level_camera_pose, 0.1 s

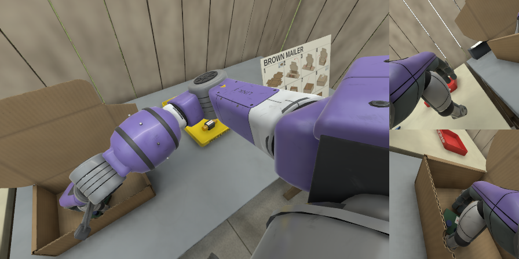R -280 468 126, 0 100 0, -99 0 14, 64, tips 15 6 124, 21 86 125, 4 84 125, -13 84 122. L -465 424 -74, -27 82 51, 39 57 -72, 60, tips 15 -9 124, 22 -84 126, 4 -84 125, -13 -85 122. Base. Head -46 48. Camera 1265, 0 75 67, 100 0 0
R430617281500600500401500514064t500500500i500500500m500500500r500500500 L384606232473582551539557428060t500500500i500500500m500500500r500500500 B500500500 E500500

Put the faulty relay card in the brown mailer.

R430617282500600500401500514066t500503500i500505499m500506500r500501500 L384606232473582551539557428061r500499500
